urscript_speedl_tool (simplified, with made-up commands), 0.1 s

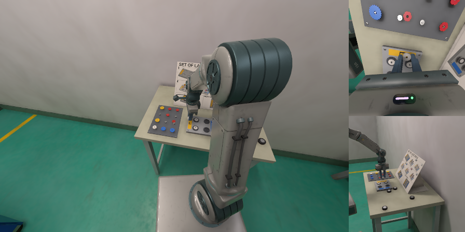R 94 525 468, 0 100 0, -6 0 100, 22. Base. Camera 582, 0 74 67, 100 0 0

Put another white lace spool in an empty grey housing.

speedl(in_tool([-0.065, -0.009, -0.016, 0.00, 0.00, -0.72]), a=5)
rq_move(213)
set_base([0.000, 0.000, 0.00])
